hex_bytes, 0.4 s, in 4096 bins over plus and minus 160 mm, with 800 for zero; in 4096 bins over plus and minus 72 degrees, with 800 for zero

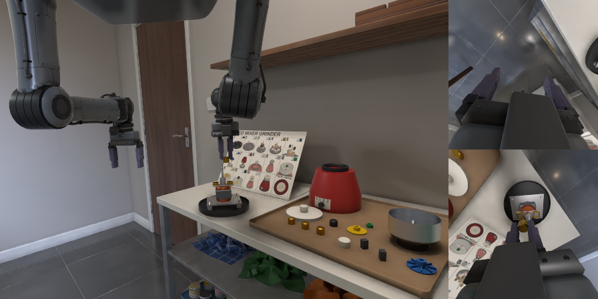R -1 159 948, 0 100 0, -99 0 -17, 22. L -367 176 958, 0 100 0, 98 0 -20, 94. Base. Camera 365, -1 14 99, 100 5 0

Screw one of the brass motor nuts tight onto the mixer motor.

565A659BB7FB803411D46800800800800800800000800800800
